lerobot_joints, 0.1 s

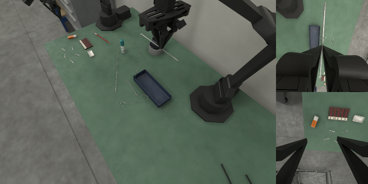R joints 0 -4 99 1 86 -4, 395 -468 1019, -2 1 -100, -7 100 1, 66. L joints 50 -7 70 -6 114 -46, 268 256 1186, 10 3 -99, 99 -5 10, 2. Camera 539 483 1488, -31 -41 -86, -76 64 -3
{"right_j1.pos": -0.1, "right_j2.pos": -3.6, "right_j3.pos": 99.0, "right_j4.pos": 0.6, "right_j5.pos": 85.8, "right_j6.pos": -3.9, "right_grip.pos": 100, "left_j1.pos": 49.7, "left_j2.pos": -7.2, "left_j3.pos": 70.3, "left_j4.pos": -6.2, "left_j5.pos": 114.5, "left_j6.pos": -46.0, "left_grip.pos": 3}

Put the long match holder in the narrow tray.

{"right_j1.pos": -0.1, "right_j2.pos": -3.6, "right_j3.pos": 99.0, "right_j4.pos": 0.6, "right_j5.pos": 85.8, "right_j6.pos": -3.9, "right_grip.pos": 100, "left_j1.pos": 49.9, "left_j2.pos": -10.9, "left_j3.pos": 73.7, "left_j4.pos": -6.2, "left_j5.pos": 114.8, "left_j6.pos": -45.8, "left_grip.pos": 0}
